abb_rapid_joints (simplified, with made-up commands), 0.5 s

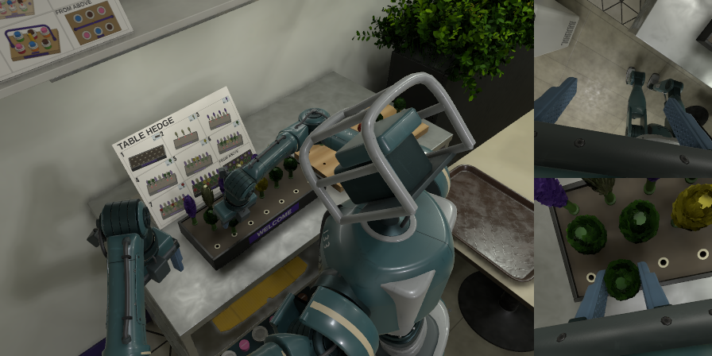R joints 85 20 -86 106 66 -97 101, 460 -41 968, 33 -10 -94, -30 -95 -1, 37. L joints 129 64 -94 110 117 -112 50, 361 297 1183, 1 0 -100, 0 -100 0, 110. Torso joints 400. Base. Camera -81 519 1897, 41 -57 -71, -84 -53 -6
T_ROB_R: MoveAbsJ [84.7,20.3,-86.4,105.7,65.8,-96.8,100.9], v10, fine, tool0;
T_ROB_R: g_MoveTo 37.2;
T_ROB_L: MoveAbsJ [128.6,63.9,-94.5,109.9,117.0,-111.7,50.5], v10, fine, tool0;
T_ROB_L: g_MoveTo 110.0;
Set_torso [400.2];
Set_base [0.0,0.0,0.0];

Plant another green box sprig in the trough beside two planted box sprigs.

T_ROB_R: MoveAbsJ [82.1,20.2,-88.2,105.1,62.9,-94.8,101.2], v40, fine, tool0;
T_ROB_R: g_MoveTo 28.0;
T_ROB_L: MoveAbsJ [128.5,63.7,-94.6,109.5,116.9,-111.7,50.3], v10, fine, tool0;
Set_base [0.0,-0.1,0.0];
